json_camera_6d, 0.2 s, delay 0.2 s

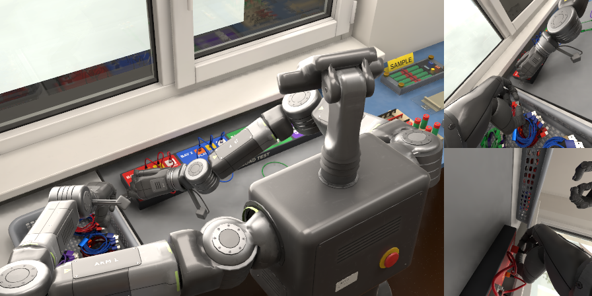R -221 96 1568, -44 -12 89, -86 34 -38, 1, tips 14 35 105, 18 59 107, 7 43 68, -10 40 61, -22 40 55. L -269 163 1384, 9 67 74, -7 74 -66, 5, tips 17 -32 106, 20 -60 108, 6 -44 70, -10 -41 61, -21 -39 55. Base. Camera 1160, 0 -75 -67
{"right": {"position": [-0.221, 0.096, 1.568], "rotation": [0.255, 0.932, 0.257, -0.859, 0.340, -0.383], "gripper": 0.001, "thumb": [0.014, 0.035, 0.105], "index": [0.018, 0.059, 0.107], "middle": [0.007, 0.043, 0.068], "ring": [-0.010, 0.040, 0.061], "little": [-0.022, 0.040, 0.055]}, "left": {"position": [-0.269, 0.163, 1.384], "rotation": [0.994, -0.003, -0.111, -0.072, 0.744, -0.665], "gripper": 0.005, "thumb": [0.017, -0.032, 0.106], "index": [0.020, -0.060, 0.108], "middle": [0.006, -0.044, 0.070], "ring": [-0.010, -0.041, 0.061], "little": [-0.021, -0.039, 0.055]}, "base": [0.000, 0.000, 0.000]}

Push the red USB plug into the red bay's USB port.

{"right": {"position": [-0.206, 0.101, 1.537], "rotation": [0.256, 0.930, 0.264, -0.859, 0.344, -0.380], "gripper": 0.011, "thumb": [0.018, 0.028, 0.107], "index": [0.018, 0.065, 0.108], "middle": [0.007, 0.043, 0.074], "ring": [-0.010, 0.040, 0.066], "little": [-0.021, 0.038, 0.059]}, "left": {"position": [-0.260, 0.157, 1.388], "rotation": [0.991, -0.132, 0.029, 0.117, 0.731, -0.672], "gripper": 0.014, "thumb": [0.017, -0.026, 0.106], "index": [0.018, -0.068, 0.108], "middle": [0.006, -0.044, 0.075], "ring": [-0.010, -0.041, 0.063], "little": [-0.021, -0.039, 0.059]}, "base": [0.000, 0.000, 0.000]}
